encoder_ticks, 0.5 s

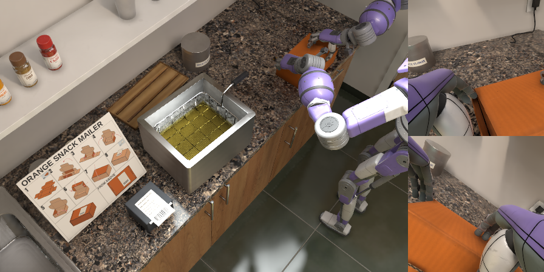R joints 78 25 -92 118 21 -93 93, 432 6 1022, 19 0 -98, 98 -1 19, 75, tips 15 4 125, 21 94 125, 4 95 125, -13 91 122. L joints 52 55 -58 113 45 -52 67, 465 139 1002, 0 -42 -91, -100 -3 1, 90, tips 16 7 123, 22 -98 125, 4 -98 125, -12 -99 122. Torso joints 536. Base. Camera -24 1239 2234, 37 -41 -83, -75 -66 -1
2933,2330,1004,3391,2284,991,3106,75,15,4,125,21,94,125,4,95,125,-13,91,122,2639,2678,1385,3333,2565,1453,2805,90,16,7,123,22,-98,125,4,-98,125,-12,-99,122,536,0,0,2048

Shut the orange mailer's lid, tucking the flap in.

2936,2317,1052,3414,2395,942,3092,88,15,-4,125,21,100,125,4,101,126,-13,100,121,2633,2671,1380,3327,2552,1454,2809,87,15,4,124,21,-98,125,4,-98,125,-12,-99,122,535,0,0,2048
